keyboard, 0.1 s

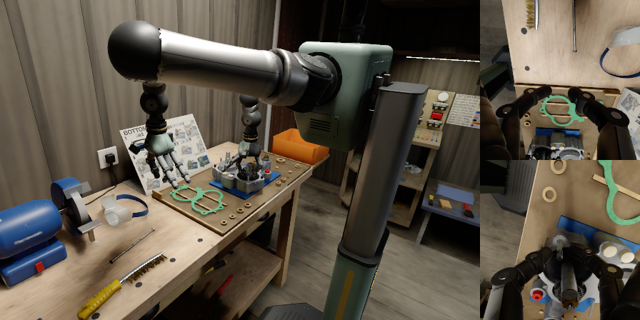R 57 502 1007, 1 100 0, -98 1 21, 19, tips 0 -19 145, 23 102 129, 0 18 147, -23 102 129. L -235 401 764, 0 100 0, -79 0 61, 21, tips 0 20 145, 23 -101 131, 0 -18 146, -23 -102 129. Base. Camera 632, 2 40 92, 100 -4 0

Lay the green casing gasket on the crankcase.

R> r9 w1 x3 middle 0 -1 0
